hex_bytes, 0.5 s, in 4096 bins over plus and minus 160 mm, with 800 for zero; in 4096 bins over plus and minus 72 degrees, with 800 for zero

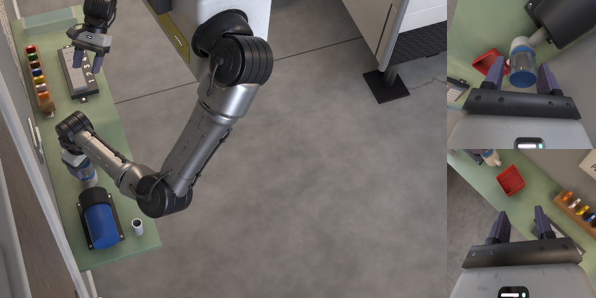R -352 1617 1262, -24 71 -67, -94 0 34, 46. L -342 1695 988, -1 100 0, -57 0 -82, 59. Base. Camera 1803, 2 85 52, 100 -2 0

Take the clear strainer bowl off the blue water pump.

80080080080080080082A7FE8018097FD806E54603800800800
